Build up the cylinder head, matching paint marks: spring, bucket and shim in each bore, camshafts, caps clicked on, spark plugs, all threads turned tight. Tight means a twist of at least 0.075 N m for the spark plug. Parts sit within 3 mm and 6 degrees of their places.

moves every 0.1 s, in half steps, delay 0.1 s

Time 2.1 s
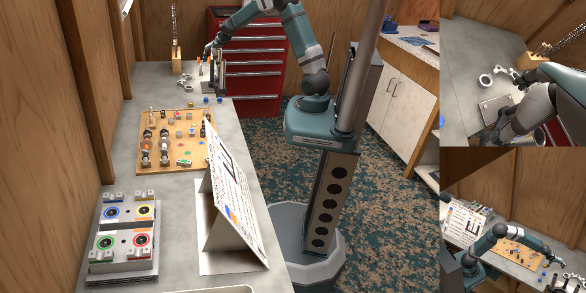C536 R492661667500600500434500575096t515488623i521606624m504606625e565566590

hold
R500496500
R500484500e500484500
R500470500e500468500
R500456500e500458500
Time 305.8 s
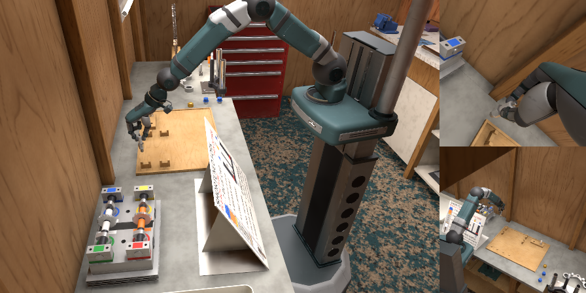C536 R433660481500600500402500479000t515536624i516558625m507545563e530554504

R507478358498478500500
R503484356500478500500
R501490357500478500500
R498504365500480500500
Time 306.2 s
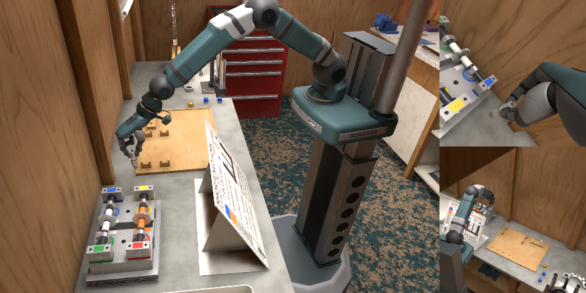C536 R434656451500600500407500463000t515536624i516558625m507545563e530559492

R495516379498484500500
R494522407498488500500
R496522437498492500500
R497512468
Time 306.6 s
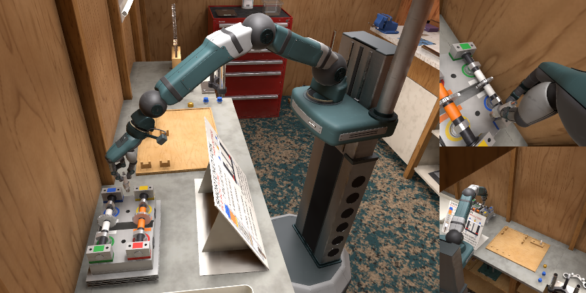C536 R433661430501600500411501454000t515536624i516558625m507545563e528569483

R499504488
hold
hold
R500516502500500502500
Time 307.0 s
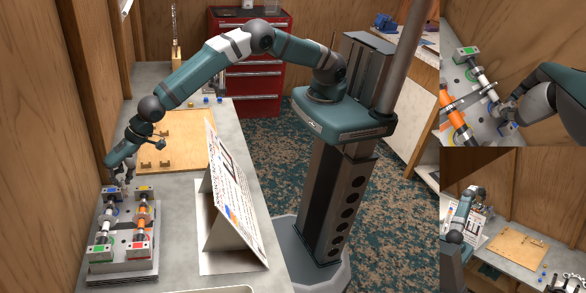C536 R432661429500600500411500454000t515536624i516558625m507545563e527571482

R498532502
R496542502
R496542500
R498540502
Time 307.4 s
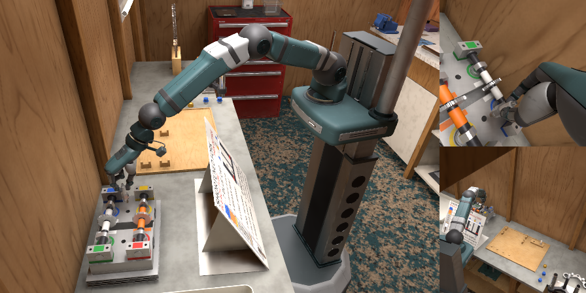C536 R432669429500600500411500454000t515536624i516558625m507545563e526575482

R498532502
R498520502
hold
R500500500
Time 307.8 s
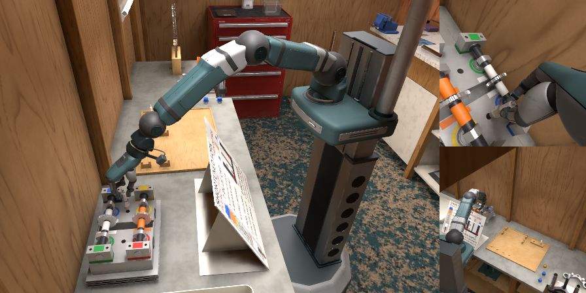C536 R431673429500600500411500454000t515536624i516558625m507545563e524578481

hold
R500500500
R500508500
R500514500
R500516500
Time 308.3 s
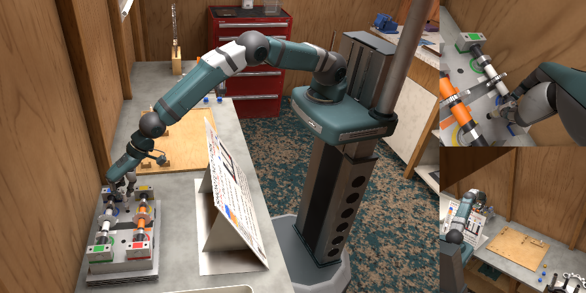C536 R432675429500600500411500454000t515536624i516558625m507545563e524579481

R500514500
R500512502
R502512502
R502514500
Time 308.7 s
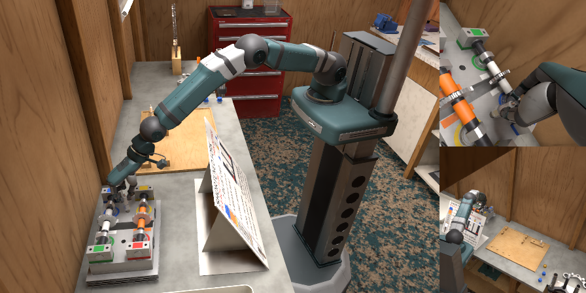C536 R432678430500600500411499454000t515536624i516558625m507545563e524581481

R502514500
hold
hold
hold
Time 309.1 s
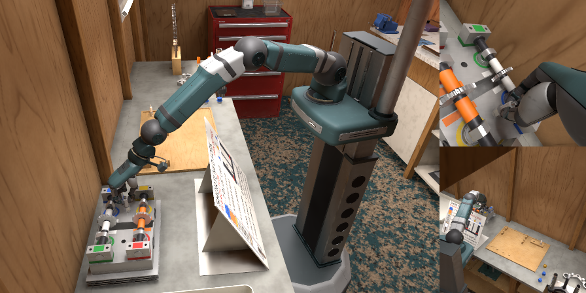C536 R432680430500600500411499454001t515536624i516559625m507545563e523582481

Rt502509497i501491497
Rt501503499i501497499
Rt500499500i500501500
Rt500497500i500503500
Rt500496500i499504500
Rt500496500
R500500500m500500502
Rt500498500m500498504
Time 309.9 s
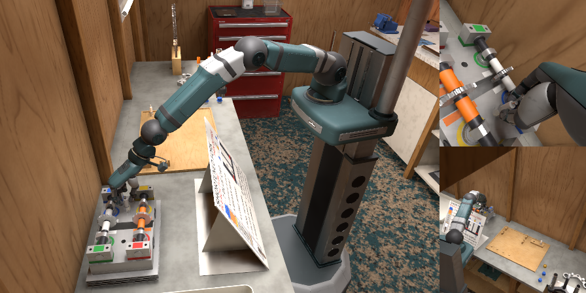C536 R432680430500600500411500454007t514532624i515563625m507545563e523582481

R500498500504494500500m500499507
R503494494524466506500t501499500m500500504
R505492490545432514500m500500503
R505494490555416515500m500500502
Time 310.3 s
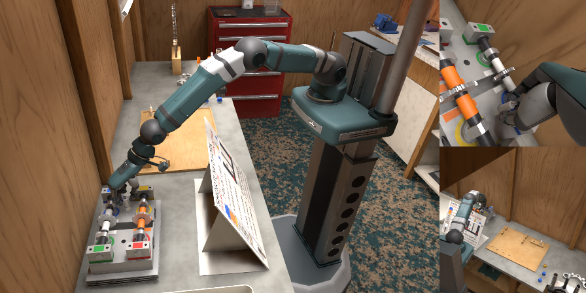C536 R432679429495599511420503440008t515530624i515564625m507543569e524583479

R507500493555412511500t500499500
R507502495554412507500m500500502
R507502495552410505500m500500502
R506502497550408501500m499500502
